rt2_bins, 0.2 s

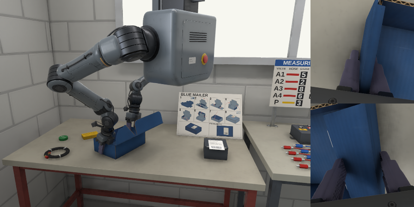R 412 -110 63, -1 20 -98, 6 -98 -20, 54. L 415 116 20, 36 2 -93, 7 -100 0, 14. Base. Camera -551 823 599, 62 -74 -26, -77 -64 0

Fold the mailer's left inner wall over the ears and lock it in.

0 128 128 122 98 127 128 130 128 128 128 128 128 128 225 128 128 128
